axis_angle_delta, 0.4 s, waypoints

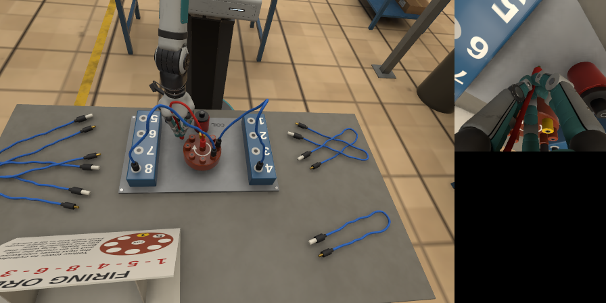R 558 -29 872, 14 3 -99, 5 100 4, 6, tips 0 -7 150, 12 -3 148, 9 12 147, -5 10 152, -10 -1 152. Base. Camera 1055 63 1537, -54 9 -84, -2 99 12

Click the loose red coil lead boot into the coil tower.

position: 0.0 0.0 0.9; rotation: -0.63 0.76 0.14 0.1; gripper: 0.0; thumb: 0.0 1.0 -0.7; index: -1.8 0.4 -0.4; middle: -0.6 -0.8 -0.4; ring: 0.9 -1.5 -0.8; little: 1.7 0.3 -0.8
base: 0.0 0.0 0.0
